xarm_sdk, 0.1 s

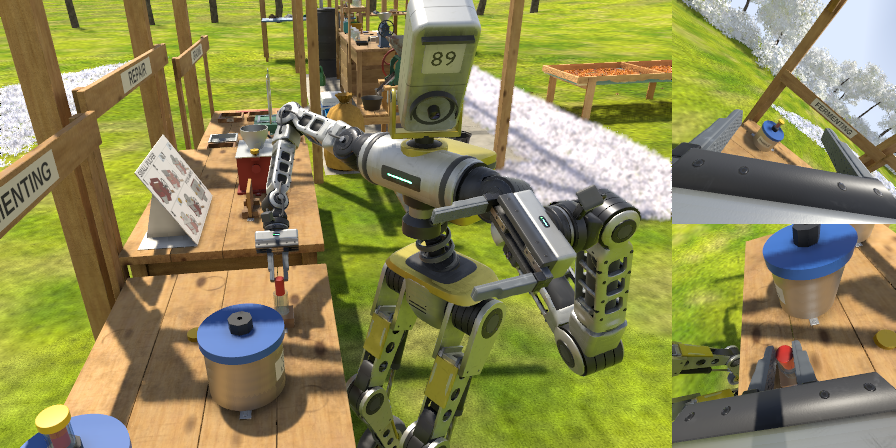R 300 -233 140, 41 65 -64, 85 -53 0, 23. L 407 399 518, 92 -39 -7, -33 -84 42, 110. Base. Camera 865 740 828, -55 -71 -44, -78 62 -3
right.set_servo_cartesian([300.2, -233.2, 140.2, 179.7, -50.0, 58.0])
right.set_gripper_position(179)
left.set_servo_cartesian([407.4, 399.0, 518.0, 99.5, -64.7, 58.1])
left.set_gripper_position(850)
base.move(0.0, 0.0, 0.0)

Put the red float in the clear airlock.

right.set_servo_cartesian([300.2, -233.2, 123.2, 179.8, -50.0, 58.0])
right.set_gripper_position(159)
left.set_servo_cartesian([407.5, 398.9, 518.0, 99.4, -64.7, 58.2])
base.move(-0.3, -0.1, 0.0)
